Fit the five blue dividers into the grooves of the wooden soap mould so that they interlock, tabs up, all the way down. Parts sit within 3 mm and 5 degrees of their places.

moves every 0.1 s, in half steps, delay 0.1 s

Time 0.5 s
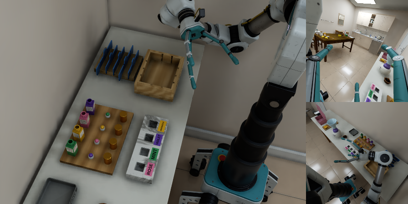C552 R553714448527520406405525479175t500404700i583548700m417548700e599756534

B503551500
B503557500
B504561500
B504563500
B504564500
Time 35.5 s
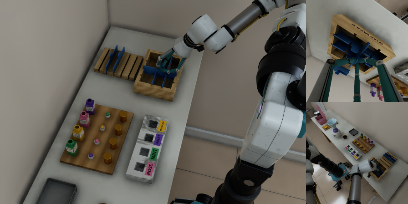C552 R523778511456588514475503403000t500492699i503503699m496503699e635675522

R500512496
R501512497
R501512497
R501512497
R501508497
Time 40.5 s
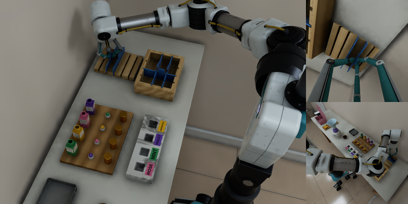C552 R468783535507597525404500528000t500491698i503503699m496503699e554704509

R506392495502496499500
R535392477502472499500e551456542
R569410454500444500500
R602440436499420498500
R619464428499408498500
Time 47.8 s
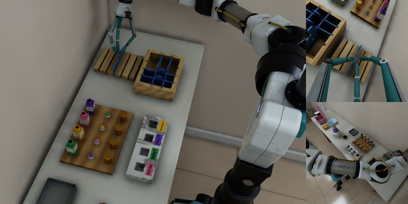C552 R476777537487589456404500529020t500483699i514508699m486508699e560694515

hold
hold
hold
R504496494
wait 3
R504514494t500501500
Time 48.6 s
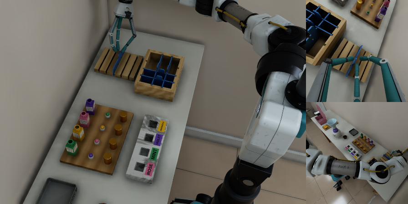C552 R477777537487589456404500529020t500483699i514508699m486508699e561694515

R504530494t500505500i496498500m504498500
R504536494
R505530496t500505500
R505516496t500505500i496498500m504498500
R504506494t500505500i496498500m504498500
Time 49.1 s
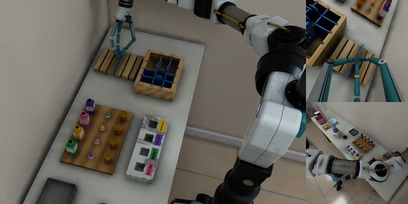C552 R477783537487589456404500529010t500489699i510506699m490506699e559697514

Rt500505500
Rt500499500i501500500m504497500
Rm504496500
Rm504496500
Rt500505499i496497499m503497498
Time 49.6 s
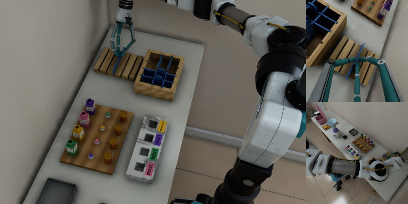C552 R477784537487589456404500529006t500490700i509506699m494505700e559697514

R503494496t500513496i487492495m511492494
R503480496t500519492i479488490m520488489
R503462496t500520491i478487489m523485488
R506432495501502502500t500520492
R514412491501508502500t500518493i480486490m522484488e551468533
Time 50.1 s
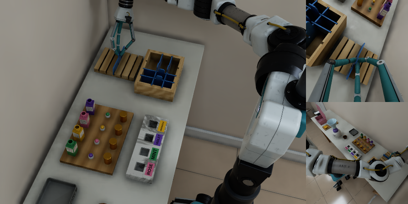C552 R477781537487589456404500529000t500493699i505504698m497504699e561696515

R534414488500526500500i479487490e600464548
R553428481500542500500
R572444475498556501500
R586454468498568501500
R599462462498580501500
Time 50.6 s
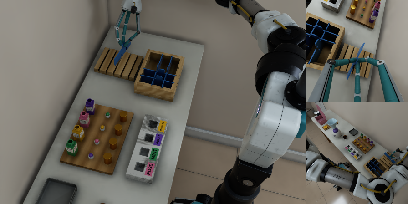C552 R483767535478589461412500548000t500493699i505504698m497504699e583690524

R605470456498588501500
R608478453496592502500
R607486451496592502500
R606492452496590502500
R601496452496588502500
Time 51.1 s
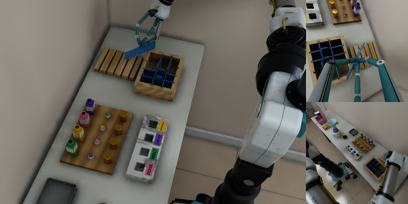C552 R506762529458589484464499593000t500493699i505504698m497504699e629676524

R595500453496584502500
R581506457496574502500
R565510465499562503500
R544516477499544503500
R528520484498528501500
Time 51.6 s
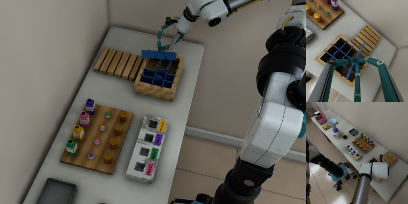C552 R523763523455589507514499599000t500493699i505504698m497504699e642667519

R515522490
R506520495
R503514496500502500500
hold
hold
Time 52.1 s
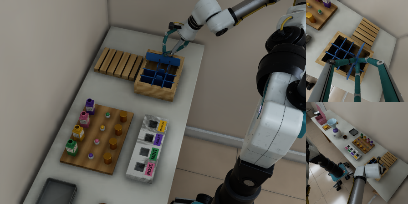C552 R527767522456589512527500596000t500493699i505504698m497504699e643667519

hold
hold
hold
R499498498
R497498499
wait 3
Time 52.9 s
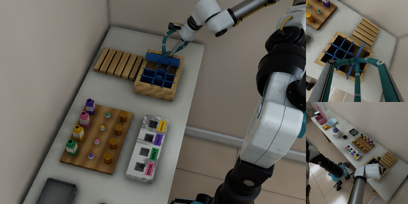C552 R526768522456589512527500596000t500493699i505504698m497504699e643668519

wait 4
R501500497
R502504499496502502500
R503508501494504501500
R503510501494504501500
R502512499
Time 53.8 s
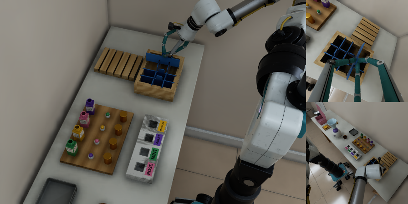C552 R526769523455589510528503596000t500493699i505504698m497504699e642668519

R501512497
R501512497
R500512496
R500512496
R500512496
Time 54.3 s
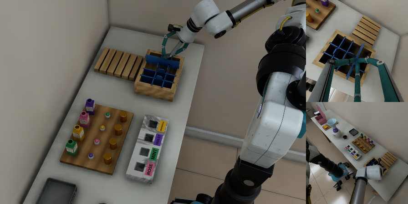C552 R526772523456589510529504596000t500493699i505504698m497504699e641669520

R501512497
R501512497
R501512497
R501512497
R503512496
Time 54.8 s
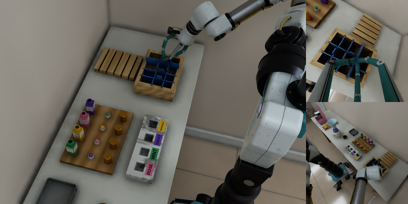C552 R526775523455589510529504596000t500493699i505504698m497504699e641670520

R503512496
R503512496
R501512497
R501512497
R500512496
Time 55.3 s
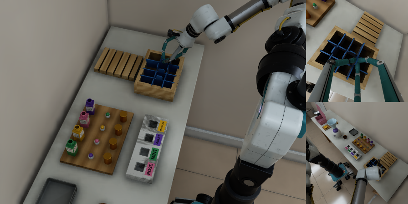C552 R526778523455589510529503596000t500493699i505504698m497504699e640671520

R500512496
R500512496
R501508497
hold
hold
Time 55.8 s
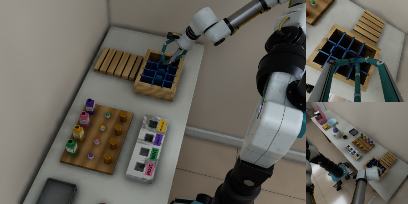C552 R526781523455589510529503596000t500493699i505504698m497504699e638672521

R501500497t500516494i481488491m519485489
Rt500507498i491494497m509493496
Rt500499500i500500501m500500501
R501496497i501501500m499501500
R501480497t500499500i501501500m498501500
R501460497t500499500i502501499
R500430496504502500500t500497499i503501499m497501499
R500408496506502499500t500493500i506502500m491503500e529478486
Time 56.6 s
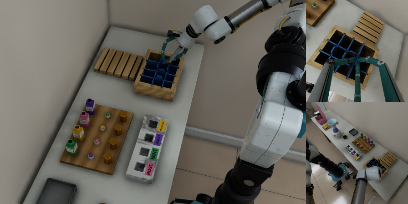C552 R526777523455589510529503596006t500490699i507506699m494506699e639671520

R499392494513506498500m492502500
R500388491517508499500t500497501i504501501
R500402491521512497500
R500422491521512497500
R499452494514508498500
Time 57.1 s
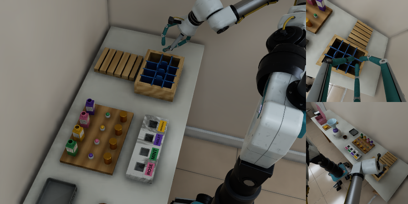C552 R526755523458588523535492593019t500484700i513508699m486508699e644667518

R500476496
hold
hold
hold
hold
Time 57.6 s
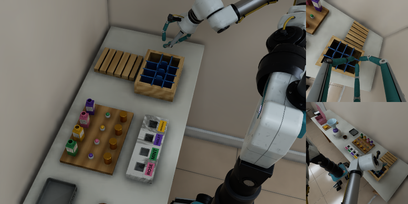C552 R526752523459587527536488593018t500484700i513508699m486508699e643667518

hold
hold
hold
hold
R501496497
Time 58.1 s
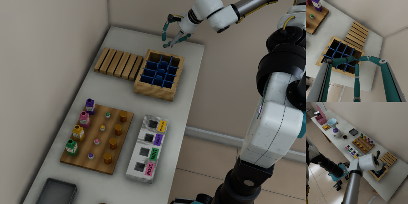C552 R526752523459587527536489593018t500484700i513508699m486508699e643667518

hold
hold
hold
R501498497
done
